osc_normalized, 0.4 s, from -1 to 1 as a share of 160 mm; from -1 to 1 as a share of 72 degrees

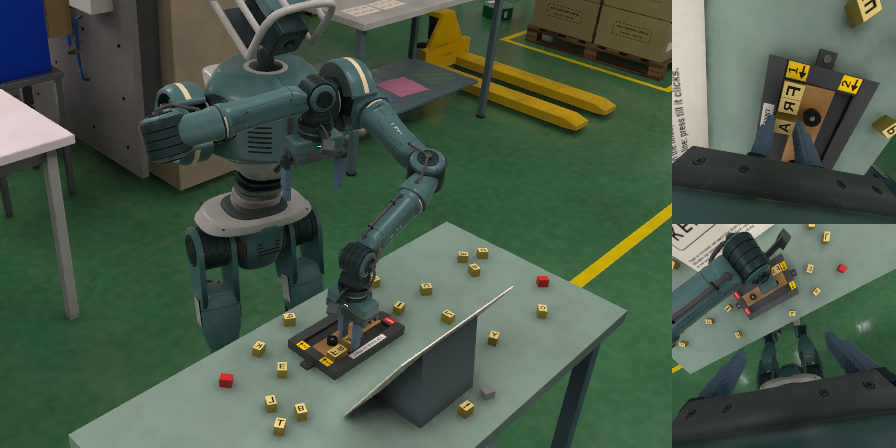R 349 -51 369, 0 0 -100, 0 -100 0, 110. L 477 -17 49, -1 -1 -100, -96 -26 1, 25. Base. Camera 1587 -788 1163, -72 46 -52, 51 86 6

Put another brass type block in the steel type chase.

[0.000, 0.000, 0.000, 0.000, 0.000, 0.000, -1.00, 0.001, -0.026, -0.055, 0.004, -0.003, 0.000, 0.70, 0.000, 0.000, 0.000]
